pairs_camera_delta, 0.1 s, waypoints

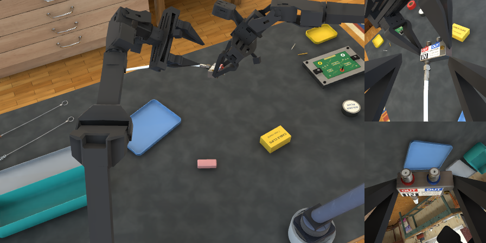R 91 -133 1137, -60 57 56, -32 48 -82, 54. L 35 -165 1102, 83 29 48, -23 96 -19, 50. Camera 1007, -4 -63 -77

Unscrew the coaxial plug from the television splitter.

R: position x=-3 y=+1 z=-7 rotation rx=-0.9 ry=-0.5 rz=-0.3 grip=-10 | L: position x=+2 y=-3 z=+3 rotation rx=-0.5 ry=+0.6 rz=-1.8 grip=+1
